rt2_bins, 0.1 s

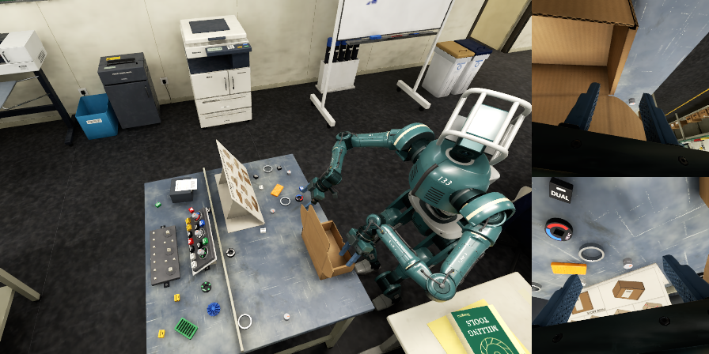R 537 -238 882, 51 -19 -84, 32 95 -2, 100. L 491 114 891, 56 20 -81, 0 97 24, 50. Base. Camera 985 564 2009, -20 -65 -73, -96 28 1

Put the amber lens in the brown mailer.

0 134 111 127 130 128 116 5 128 128 128 128 128 128 139 128 128 128
